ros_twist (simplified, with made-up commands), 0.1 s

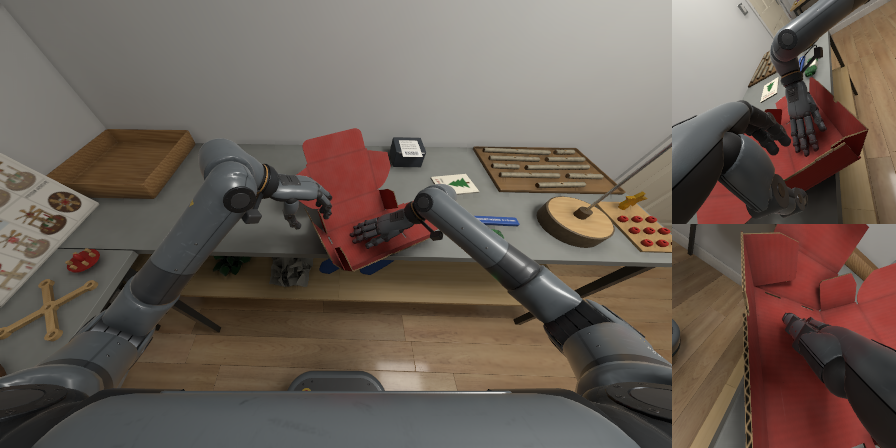R 516 -157 773, -3 -1 -100, 14 99 -2, 28, tips 59 103 74, 33 142 97, 6 153 101, -22 144 97. L 466 59 963, 5 -10 -99, -45 89 -12, 54, tips 17 -12 123, 27 -82 125, 6 -82 125, -16 -82 121. Base. Head 0 52. Camera 121 -2 1370, 62 0 -78, 0 -100 0

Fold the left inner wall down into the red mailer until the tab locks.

right_twist: {linear: {x: 0.000, y: 0.000, z: 0.000}, angular: {x: 0.00, y: 0.00, z: 0.00}}
right_gripper: {position: 0.013}
right_thumb: {thumb_x: 0.000, thumb_y: 0.000, thumb_z: 0.000}
right_index: {index_x: 0.000, index_y: 0.000, index_z: 0.000}
right_middle: {middle_x: 0.000, middle_y: 0.000, middle_z: 0.000}
right_ring: {ring_x: 0.000, ring_y: 0.000, ring_z: 0.000}
left_twist: {linear: {x: 0.005, y: -0.011, z: -0.064}, angular: {x: -0.03, y: -0.05, z: 0.00}}
left_gripper: {position: 0.045}
left_thumb: {thumb_x: 0.000, thumb_y: 0.032, thumb_z: 0.000}
left_index: {index_x: -0.001, index_y: 0.010, index_z: 0.000}
left_middle: {middle_x: 0.000, middle_y: 0.031, middle_z: 0.000}
left_ring: {ring_x: 0.000, ring_y: 0.000, ring_z: 0.000}
cmd_vel: {linear: {x: 0.000, y: 0.000}, angular: {z: 0.00}}
head: {pan: 0.00, tilt: 0.00}
